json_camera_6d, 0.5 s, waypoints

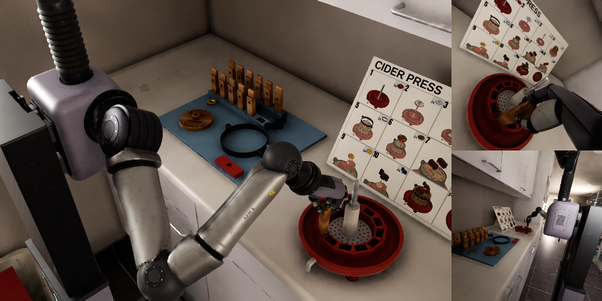R 207 118 1007, 7 71 70, 98 -16 6, 10, tips 13 28 104, 20 50 105, 5 51 105, -8 36 46. Base. Camera 868, -7 -78 -63
{"arm": {"position": [0.207, 0.118, 1.007], "rotation": [-0.161, -0.686, 0.710, 0.984, -0.165, 0.063], "gripper": 0.010, "thumb": [0.013, 0.028, 0.104], "index": [0.020, 0.050, 0.105], "middle": [0.005, 0.051, 0.105], "ring": [-0.008, 0.036, 0.046]}, "base": [0.000, 0.000, 0.000]}

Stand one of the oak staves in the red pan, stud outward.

{"arm": {"position": [0.208, 0.122, 1.009], "rotation": [-0.160, -0.676, 0.719, 0.984, -0.167, 0.062], "gripper": 0.000, "thumb": [0.013, 0.037, 0.101], "index": [0.019, 0.045, 0.104], "middle": [0.005, 0.046, 0.103], "ring": [-0.008, 0.035, 0.047]}, "base": [0.000, 0.000, 0.000]}
